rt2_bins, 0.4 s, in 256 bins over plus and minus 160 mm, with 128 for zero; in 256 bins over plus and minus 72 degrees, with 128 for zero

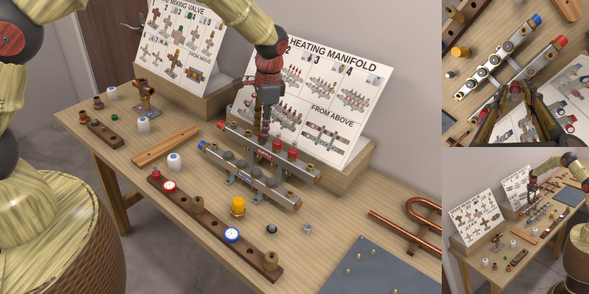R 572 -373 152, 1 0 -100, 88 48 0, 34. Base. Camera -201 -558 760, 70 29 -65, 38 -92 0

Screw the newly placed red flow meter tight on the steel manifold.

0 128 128 128 129 128 219 190 128 128 128
